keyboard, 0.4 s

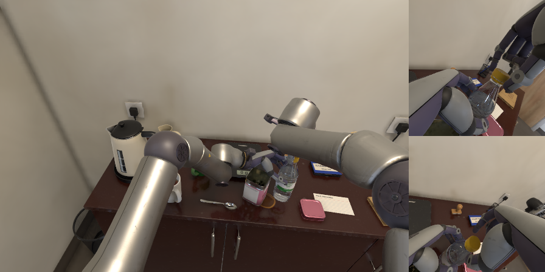R 302 514 540, 0 100 1, 75 -1 66, 24, tips 15 19 137, 25 83 138, 5 36 97, -11 30 86. L 294 606 541, 75 45 -49, -55 2 -83, 50, tips 16 -18 137, 26 -85 138, 6 -85 137, -15 -83 134. Camera 726, 0 62 78, 100 0 0

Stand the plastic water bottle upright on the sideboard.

R> r12 ring 0 1 1 L> x14 thumb 2 0 0
